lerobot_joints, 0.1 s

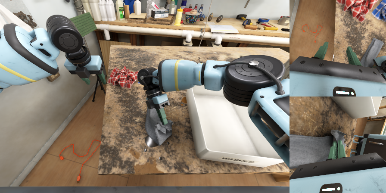R joints 118 5 -115 69 -55 106 -60, 433 -85 55, -61 -34 -72, -63 -36 69, 4. L joints 109 41 -69 101 76 -100 57, 556 212 181, 25 0 -97, 1 -100 0, 59. Torso joints 424. Base. Head 0 47. Camera 184 0 482, 68 0 -73, 0 -100 0
{"right_j1.pos": 117.7, "right_j2.pos": 4.8, "right_j3.pos": -114.8, "right_j4.pos": 68.5, "right_j5.pos": -55.3, "right_j6.pos": 106.4, "right_j7.pos": -59.7, "right_grip.pos": 4, "left_j1.pos": 108.7, "left_j2.pos": 40.8, "left_j3.pos": -68.9, "left_j4.pos": 101.4, "left_j5.pos": 75.8, "left_j6.pos": -100.0, "left_j7.pos": 56.8, "left_grip.pos": 54, "t1.pos": 424.1, "forward.pos": 0.0, "left.pos": 0.0, "turn_left.pos": 0.0, "pan.pos": 0.0, "tilt.pos": 47.0}

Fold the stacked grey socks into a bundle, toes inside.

{"right_j1.pos": 114.2, "right_j2.pos": 0.3, "right_j3.pos": -116.3, "right_j4.pos": 58.7, "right_j5.pos": -54.7, "right_j6.pos": 110.7, "right_j7.pos": -63.2, "right_grip.pos": 2, "left_j1.pos": 108.5, "left_j2.pos": 40.9, "left_j3.pos": -68.9, "left_j4.pos": 101.4, "left_j5.pos": 75.7, "left_j6.pos": -99.9, "left_j7.pos": 56.8, "left_grip.pos": 54, "t1.pos": 424.4, "forward.pos": -0.1, "left.pos": 0.0, "turn_left.pos": 0.0, "pan.pos": 0.0, "tilt.pos": 47.2}
